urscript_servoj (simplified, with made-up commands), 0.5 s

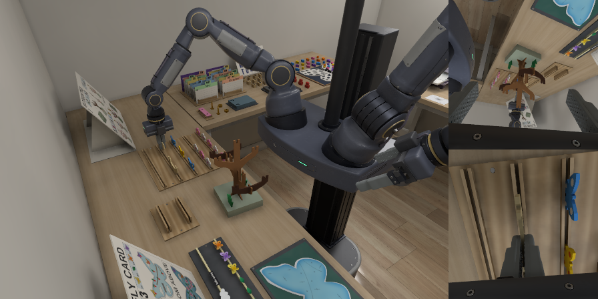R joints 33 45 6 85 -32 44 -91, 480 -430 54, 0 0 -100, -99 10 0, 3. L joints -8 -7 -52 112 18 80 -125, 283 327 314, 18 -66 -73, 97 26 0, 110. Torso joints 579. Base. Camera 816 547 731, -45 -68 -58, -82 57 -4
right: servoj([0.5742, 0.7912, 0.1076, 1.4877, -0.5593, 0.7700, -1.5860])
right: rq_move(248)
left: servoj([-0.1355, -0.1148, -0.9038, 1.9627, 0.3158, 1.3940, -2.1783])
left: rq_move(0)
set_torso([0.579])
set_base([0.000, 0.000, 0.0000])

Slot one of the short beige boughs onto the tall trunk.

right: servoj([0.3728, 0.5983, 0.1177, 1.6724, -0.5443, 0.8489, -1.3669])
right: rq_move(255)
